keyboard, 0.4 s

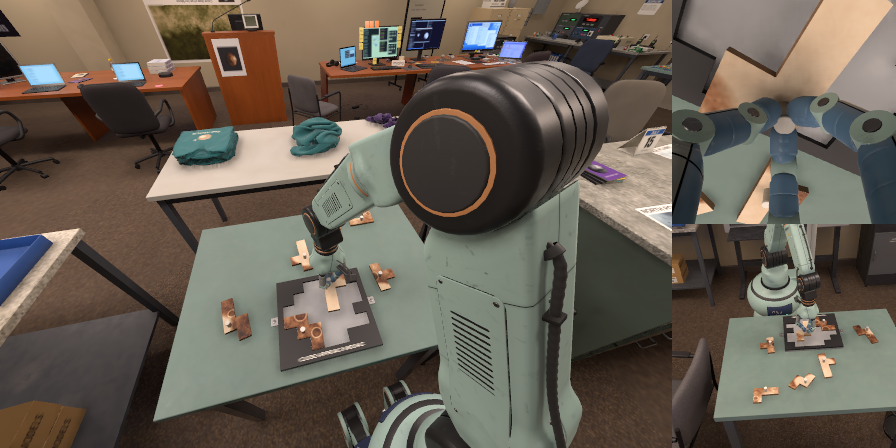R -22 584 346, 2 100 -1, -98 1 -21, 6, tips 0 -11 146, 10 5 146, -10 5 145. Base. Camera 663, 0 71 70, 100 0 0

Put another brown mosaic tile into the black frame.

> d9 f24 s3 q2
